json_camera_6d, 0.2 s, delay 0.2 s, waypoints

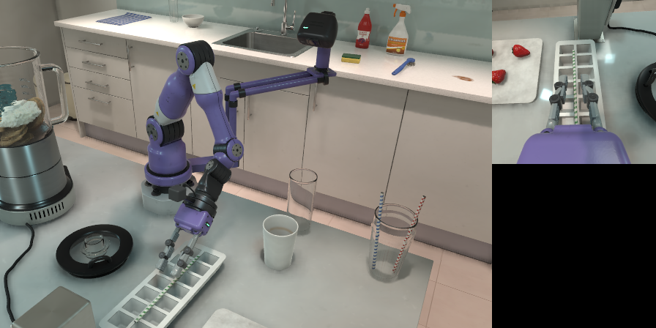R -142 191 806, -41 84 -35, -88 -26 41, 22. Camera 649, 2 -87 -49
{"arm": {"position": [-0.142, 0.191, 0.806], "rotation": [-0.256, -0.472, -0.844, -0.876, -0.256, 0.408], "gripper": 0.022}}

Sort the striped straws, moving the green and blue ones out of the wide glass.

{"arm": {"position": [-0.142, 0.197, 0.808], "rotation": [-0.257, -0.471, -0.844, -0.875, -0.256, 0.410], "gripper": 0.022}}
